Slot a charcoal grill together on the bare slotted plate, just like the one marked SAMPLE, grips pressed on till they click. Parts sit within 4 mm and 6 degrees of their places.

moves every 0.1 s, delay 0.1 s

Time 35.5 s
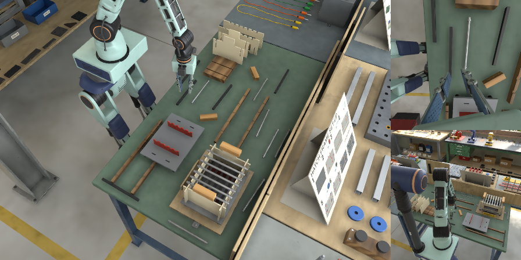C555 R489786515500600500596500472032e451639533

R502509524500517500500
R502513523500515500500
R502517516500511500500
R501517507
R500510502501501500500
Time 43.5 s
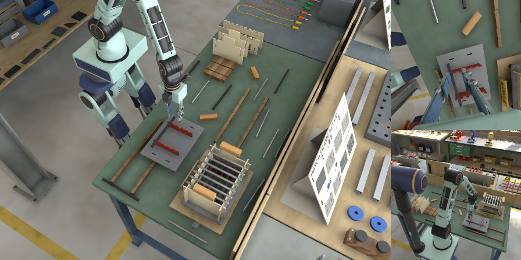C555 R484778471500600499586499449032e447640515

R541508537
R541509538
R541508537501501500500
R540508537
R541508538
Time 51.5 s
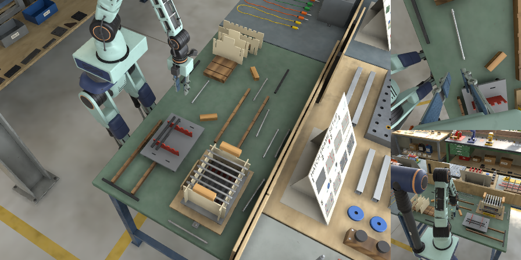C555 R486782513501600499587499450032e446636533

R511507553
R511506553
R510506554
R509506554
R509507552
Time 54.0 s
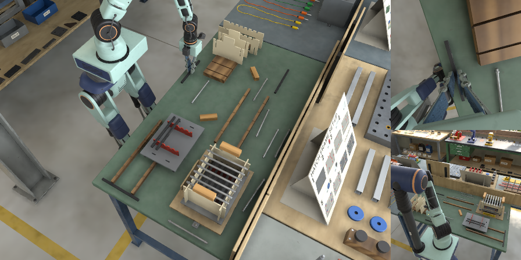C555 R494802560499600500587501450009e463650559

hold
R500498500
R500491500
R499482497e487487492
R497472486e479481484
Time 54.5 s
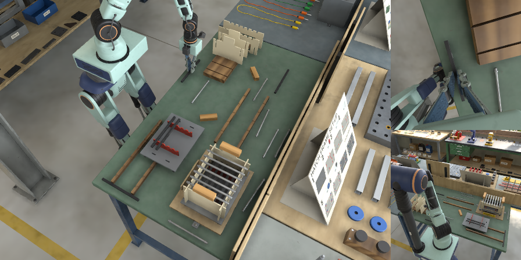C555 R494798560499600500587500450009e460647558

R495467472e475478479
R494475459e480483475
R492486451
R492493448
R492493447
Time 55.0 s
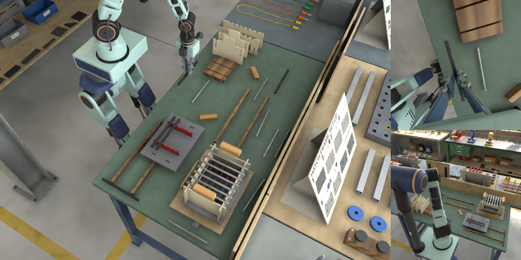C555 R491787538500600501587501450009e451639544

R491493447
R491493447
R491493447
R492493447
R492493446
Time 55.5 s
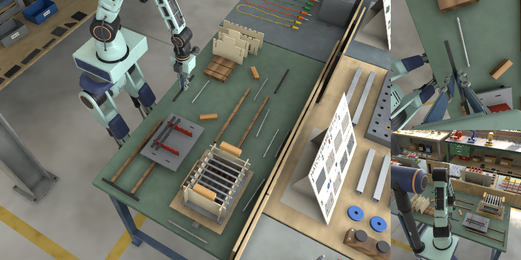C555 R486783509499600501587501450009e447637530

R492493447
R491493447
R492493448
R492493447
R492494446
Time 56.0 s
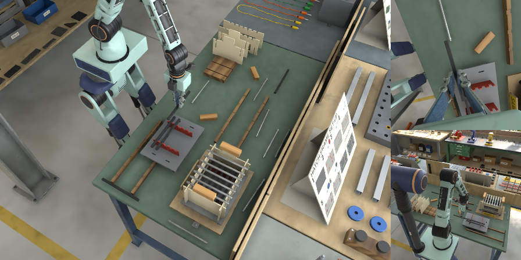C555 R482780480499600501587501450009e446639518

R491493446
R491494447
R492497450
R493501454
R495509469
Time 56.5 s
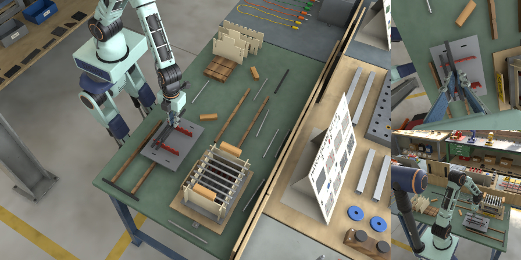C555 R477778452499600501587501450009e447644504

R498515487499501499500
R500511498
hold
hold
hold
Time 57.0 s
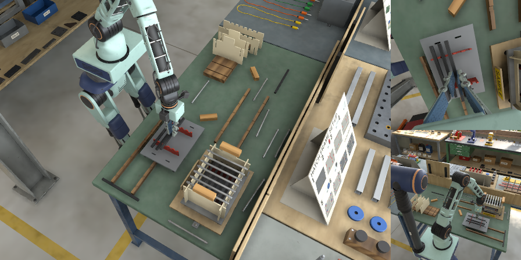C555 R477782449500600500586500450009e448647501

R500504500
R501508500500499500500
R501510500
R500510501
R500509501
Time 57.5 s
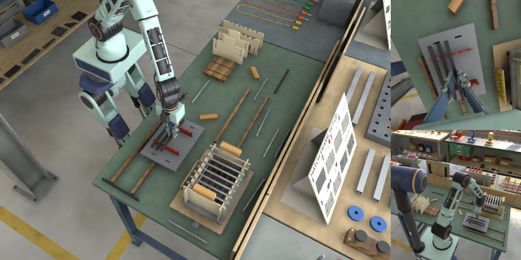C555 R477786449500600500587500450009e450649499

R500508500500500500510
R500505500500500500504
hold
hold
R500498500
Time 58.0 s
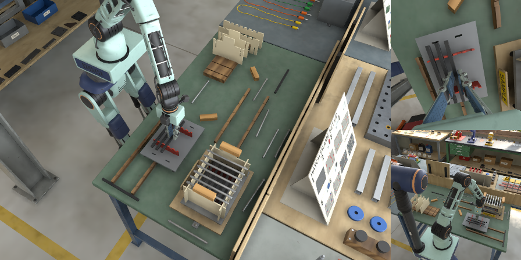C555 R477788449500600500587500450013e451650498

R500491500
R499482499500499500500
R492474493500494500500
R485471484500488500519
R480482479500484500500
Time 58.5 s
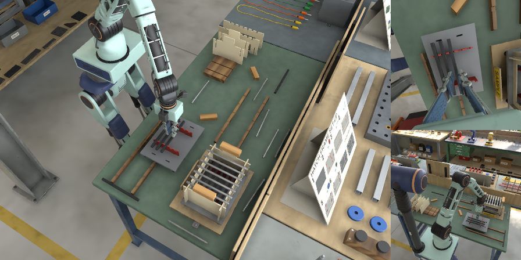C555 R474778446501600499591499458014e445645500

R479496478500482500500
R479503476500481500500
R478505476500481501500
R478506477500481501500
R478506477500481500500
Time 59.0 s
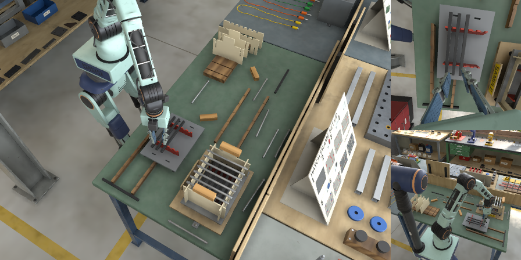C555 R462778433500600500600500493032e438647492

R478506477500481500500
R477506476500481500500
R479506476500481500500
R478506477500481500500
R478505477500481500500
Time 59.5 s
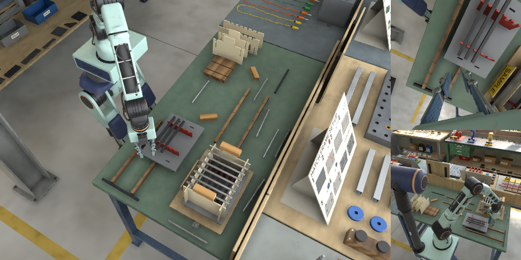C555 R451782421500600500596500528032e431652482

R477505476499481500500e481509483
R478506476499481500500
R478506476500481500500
R478506477500481500500
R478506477500481500500
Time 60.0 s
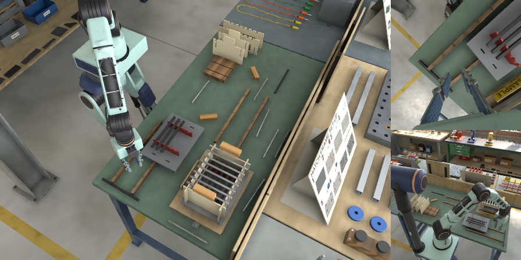C555 R439785408500600500580500560032e421658472

R478506477500482500500
R479506476499482500500
R479509477499482500500
R480513479500482500500
R486517485500488500500
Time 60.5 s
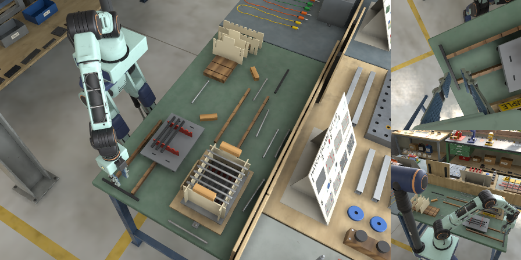C555 R427789395500600501555499584032e413667464

R494518493499495500500
R499512499
hold
R500500500
hold
hold
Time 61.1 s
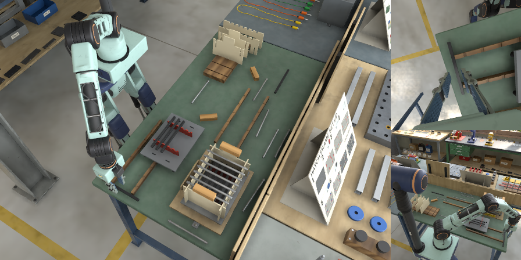C555 R425794393500600500551500586032e412670462

R502504501
R504507502
R504509502
R501509501
R500506500
hold
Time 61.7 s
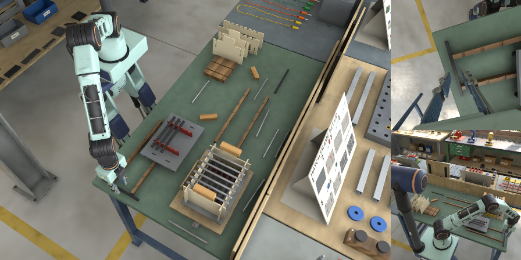C555 R426798394500600500551500586032e413672460

hold
R500500500500501501468
R500500500
R500500500500500500500
hold
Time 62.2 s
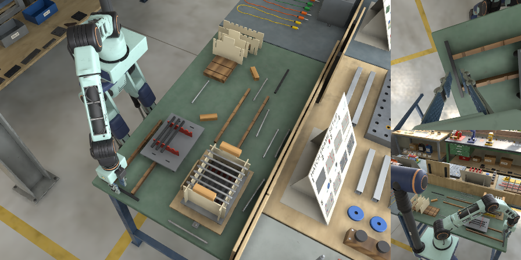C555 R427798394499600500552500586015e413672460

hold
hold
R501498500
R501491501
R502482502500502500500
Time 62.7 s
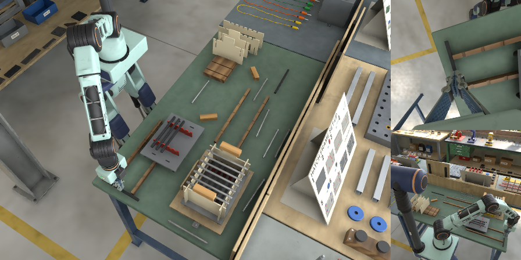C555 R427798394500600500551500586000e413671461

R509473508500507500500
R516470515500512500500
R521477520500516500500
R522488521500518500500
R523494521501519500500
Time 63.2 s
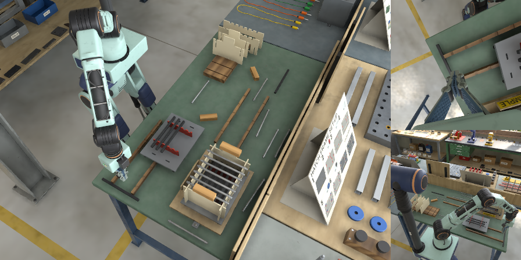C555 R434785401500600499567501574000e419660470

R523495521501519500500
R523496522500519500500
R524496522500519500500
R523496522500518500500
R523496521500518500500
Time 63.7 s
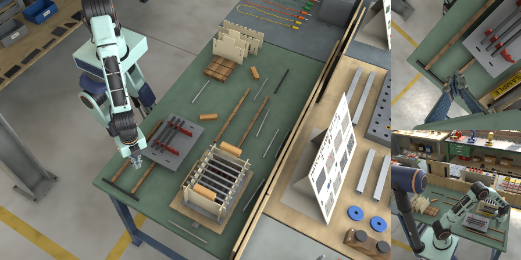C555 R447782413500600499589501545000e428654478

R523496522501519500500
R524495522501519500500
R523496522500519500500
R524495522500518500500
R523496522500518500500
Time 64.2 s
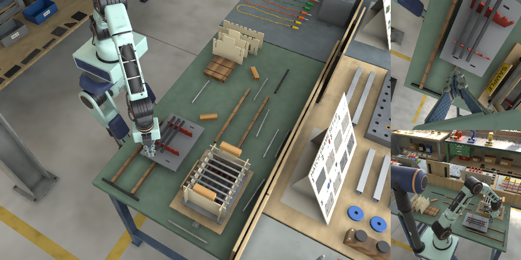C555 R459780425500600500599501511000e437650486

R523496521500519500500
R523496521500519500500
R524495522501519500500
R524496522501518500500
R524496522500518499500
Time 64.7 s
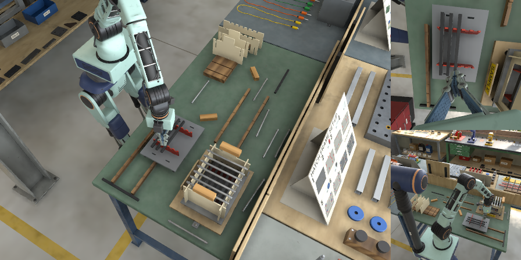C555 R472778437499600500597501476000e445648495

R523499521500518500500
R521503520500517500500
R514512513500511500500
R506516507500506500500
R502511502
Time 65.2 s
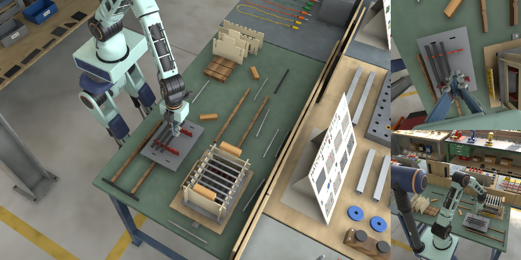C555 R482780446499600500587501451000e451649500

hold
R500500500
hold
R500499500
R500491499
R498482498500498500500
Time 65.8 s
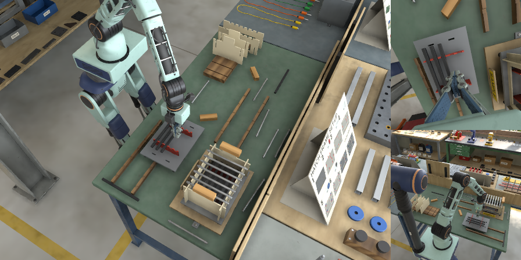C555 R482782446500600500587500450000e451649500

R491476492500493500500
R484477485500487500532
R479487479500483500500
R477499479501482500500
R477506478501482500500
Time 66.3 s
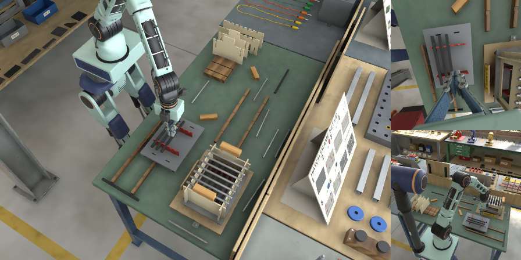C555 R475772439500600500595500469010e443646498

R476508477500481500500
R476508478500481500500
R476508478500481500500
R476508478500481500500
R476508478499481500500
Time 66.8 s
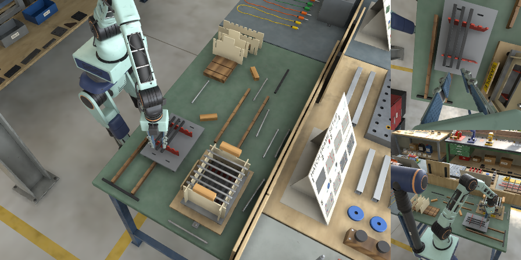C555 R462776427500600501600500504032e437649488

R476508478499481500500
R476508479500481500500
R477508478500481500500
R477508478500482500500
R477507478500482499500e480510483
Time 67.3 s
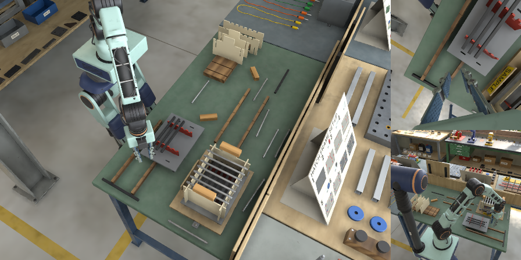C555 R449781415500600500592500539032e429654478

R476507478499481499500e479510483
R476508479499481500500e481511484
R476508478500481500500e483513484
R477508478500482500500e483514485
R476509478499482500500
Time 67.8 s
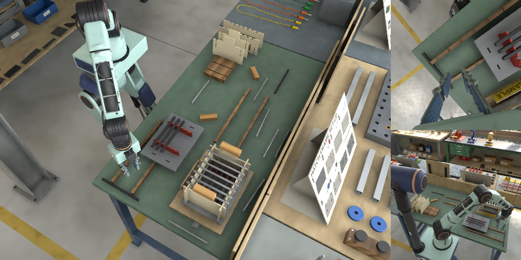C555 R436785403501600501573499569032e419661469

R477512479499482500500
R479515480500483500500
R486518487500488500500
R493519494499495500500
R499512499499499500500
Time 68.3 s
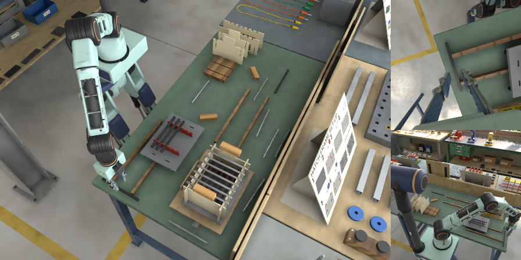C555 R426793394501600501551499586032e412670462

hold
hold
hold
hold
R499508500
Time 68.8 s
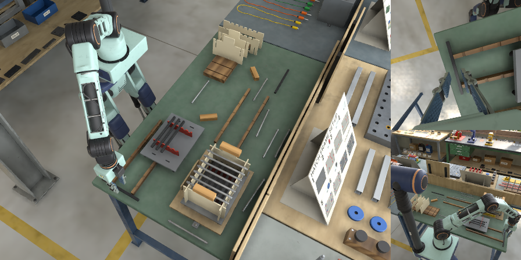C555 R426795394501600500551500586032e412670462

R499516501
R499519501
R500514500499500500500
R500508500
hold
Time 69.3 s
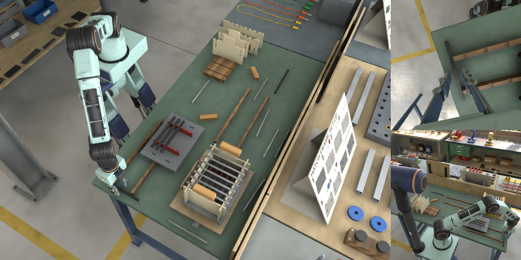C555 R426802394501600500551500586032e413674459

hold
R500499500500500500468
hold
hold
hold
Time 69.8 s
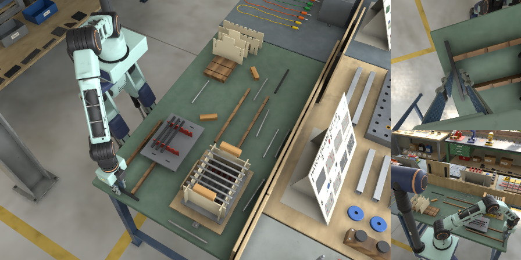C555 R426802394501600500551500586010e413674459

hold
hold
R500499500
R501492500
R501481501500501500500
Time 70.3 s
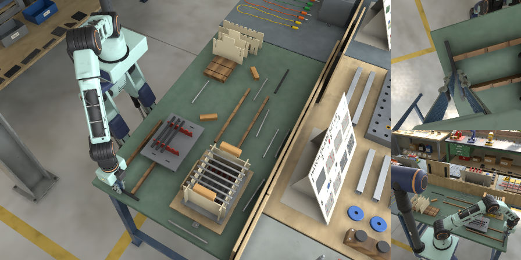C555 R426801394501600500551500586009e413673460

R504467504500504500500
R508457508500507500500
R515456513501511500500
R520463518501515500500
R522473521501518500500
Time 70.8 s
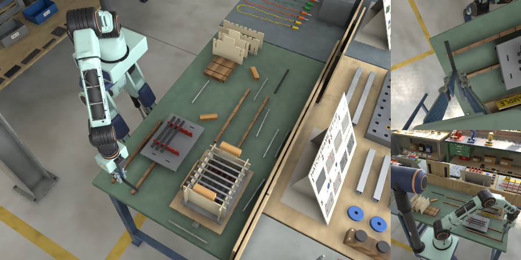C555 R432781399501600499564500577009e416660470

R524481522500518500500
R523488521500518500500
R523492521501518500500
R522495521501518500500
R523497521501518500500
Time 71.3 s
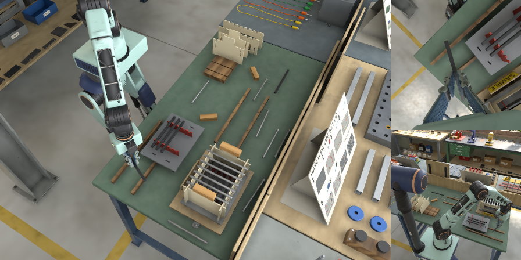C555 R444774411501600500586500550009e424652479

R523497521500518500500
R523498521500518500500
R523497521501518500500
R523497521501518500500
R523498521500518500500
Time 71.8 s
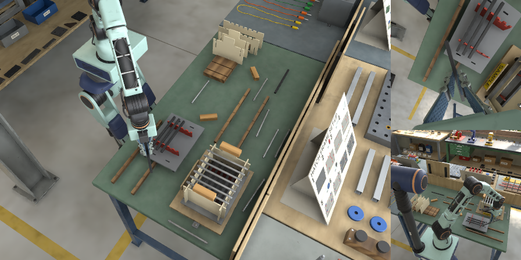C555 R457773423500600500598500518009e432648487

R523498521500518500500
R522498522500518500500
R523497521500518500500
R523497521500518500500
R523498521501518500500
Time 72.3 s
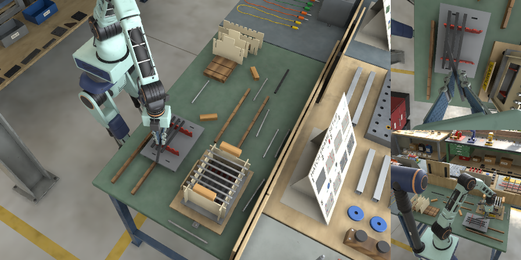C555 R469772434500600500599500484009e439645495

R523499522501518500500
R523501521500518500500
R522511520500517500500
R519521518500515500500
R511524511500509500500
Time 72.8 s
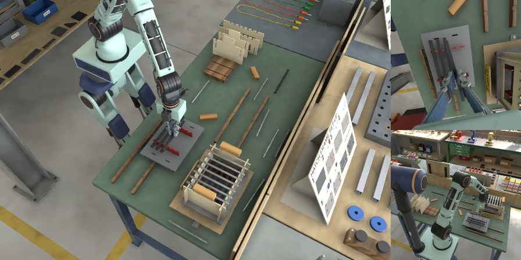C555 R481777445500600500588500453009e448647500

R505520504
R501511501500501499500
hold
hold
hold
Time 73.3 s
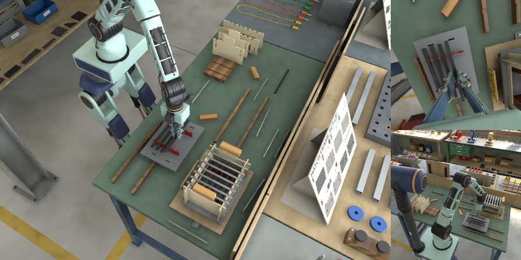C555 R482782447500600500587500450009e450649499

R500506499
R500511499
R500514499
R500512500500501500510
R500508500500500499504
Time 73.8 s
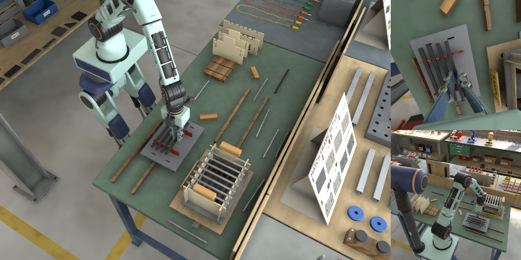C555 R482788446500600500586500450011e452652496

hold
R500500501500500500500
R500498501
R500493500
R500486500
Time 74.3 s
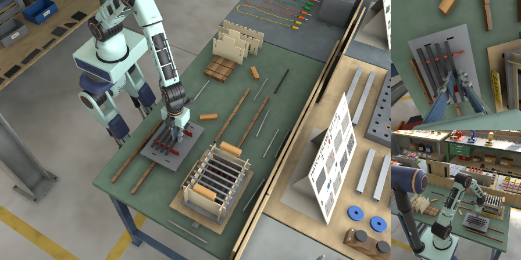C555 R482787446501600500587500450013e452651496

R500475500
R500468500
R500472500
R500482500
R501491499
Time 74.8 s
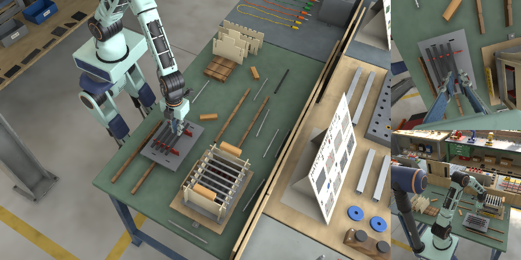C555 R482774446501600500587499450013e447645502

hold
R500500500
hold
hold
hold
B504501500
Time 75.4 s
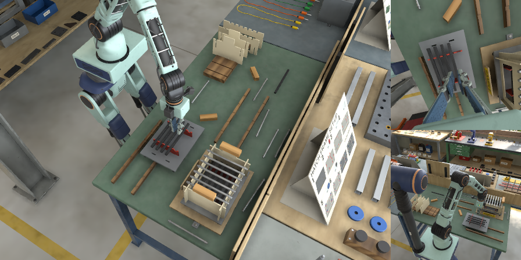C555 R482773446501600500587500450013e447645502

B515504501
B531508501
B544511502
B550512502
B549512502
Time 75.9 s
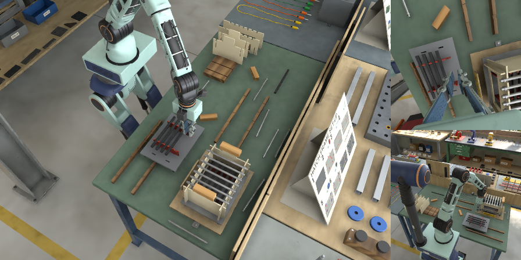C555 R500773442501600500587499450013e464645498

B543510502
B531507502
B514503501
hold
hold
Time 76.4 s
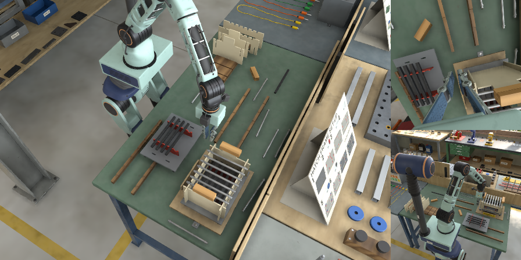C555 R514773438500600500587500451013e478645494

hold
hold
hold
R500491500
R502482502
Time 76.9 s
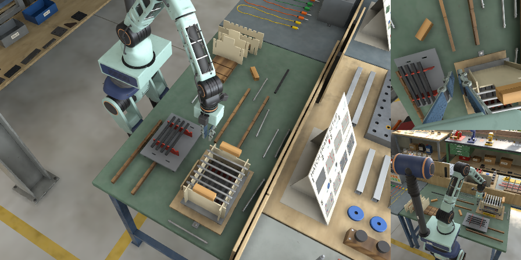C555 R513772438500600500587500451013e477645495

R511475511
R521475522500500500519
R530488531
R535502536
R537510538
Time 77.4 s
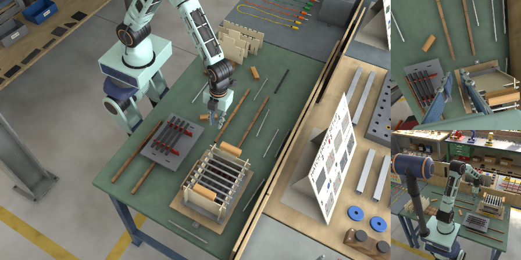C555 R525764451501600500587499451032e478642503

R537511538
R537511539
R537511539
R537511538
R537511538
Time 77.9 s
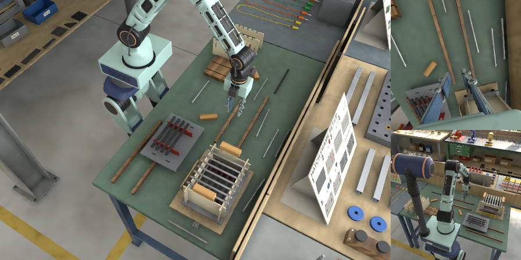C555 R545770472500600500587500451032e488646511

R538511538
R537511539
R536511538500500500500
R537511538
R537511538
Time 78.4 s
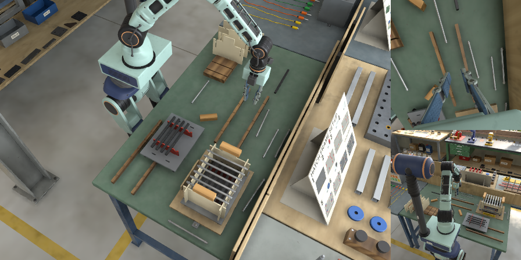C555 R565776492499600500587500451032e500654519

R537511539
R537511538
R537511537
R537511538
R536510538
